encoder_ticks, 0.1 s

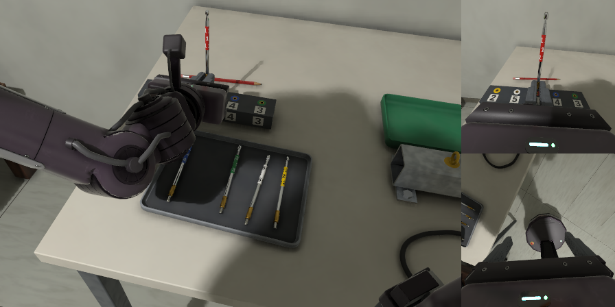R joints 7 -6 -44 98 0 -107 45, 369 71 185, 0 0 -100, 0 -100 0, 110. L joints -9 38 -29 67 52 -28 -118, 430 582 78, 57 76 -31, 80 -61 0, 6. Torso joints 901. Camera 249 114 441, 31 60 -74, 91 -42 3
2122,1975,1543,3161,2047,831,2558,110,1947,2484,1718,2810,2643,1732,701,6,901

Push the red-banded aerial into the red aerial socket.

2122,1975,1542,3161,2047,831,2558,110,1985,2453,1700,2733,2665,1779,709,0,901
